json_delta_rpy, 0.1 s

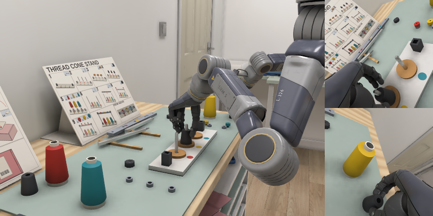R 362 -303 44, 0 0 -100, 80 -60 0, 24, tips 15 26 125, 24 65 125, 7 65 125, -10 40 61, -21 40 55. L 426 109 66, 1 0 -100, -89 45 -1, 37, tips 15 -20 125, 24 -72 126, 7 -72 125, -10 -40 62, -22 -40 56. Base. Camera 117 961 372, 40 -88 -25, -91 -42 0

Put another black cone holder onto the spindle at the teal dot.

{"right": {"position": {"x": 1.0, "y": 4.4, "z": 7.6}, "rotation": {"roll": 0.1, "pitch": -0.2, "yaw": 0.7}, "grip": 0.10, "little": {"little_x": -0.3, "little_y": -0.4, "little_z": -1.4}}, "left": {"position": {"x": 1.4, "y": 2.5, "z": 11.6}, "rotation": {"roll": 0.2, "pitch": 0.1, "yaw": 0.2}, "ring": {"ring_x": 0.1, "ring_y": 0.6, "ring_z": 1.0}}}
